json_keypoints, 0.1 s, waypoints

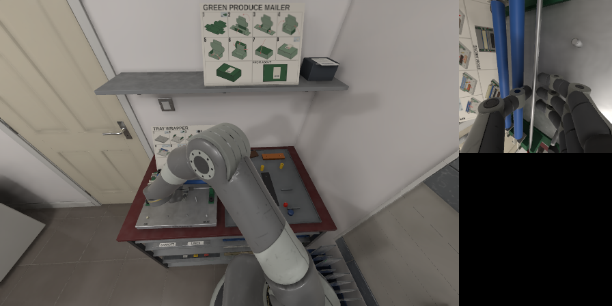R 464 484 83, 57 8 -82, -81 -12 -58, 8, tips 0 -19 176, 30 13 178, 0 12 178, -30 12 178. Base. Camera 22 165 816, 72 7 -69, 10 -99 0
{"arm": {"points": [395.6, 474.2, 181.3, 475.2, 485.4, 91.2, 452.8, 482.0, 75.2], "thumb": [0.0, -19.2, 175.9], "index": [30.3, 12.7, 178.0], "middle": [0.0, 11.9, 177.9], "ring": [-30.3, 11.7, 177.8]}, "base": [0.0, 0.0, 0.000]}

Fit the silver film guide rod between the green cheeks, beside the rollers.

{"arm": {"points": [395.4, 474.2, 181.9, 475.4, 485.5, 92.1, 452.2, 481.9, 75.5], "thumb": [0.0, -19.4, 175.8], "index": [30.3, 13.5, 178.1], "middle": [0.0, 12.7, 177.9], "ring": [-30.3, 12.4, 177.9]}}
